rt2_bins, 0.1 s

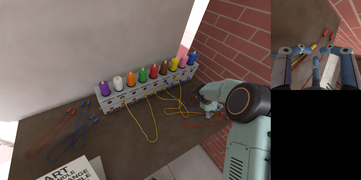R 608 -17 43, 26 -54 -80, -60 -74 30, 24, tips 0 -20 132, 17 10 133, -17 10 133. Base. Head 30 51. Camera 38 248 714, 54 32 -78, 51 -86 0

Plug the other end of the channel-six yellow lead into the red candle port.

0 131 120 122 128 128 126 211 128 128 128 128 128 128 128 128 128 128 128 128 128 128
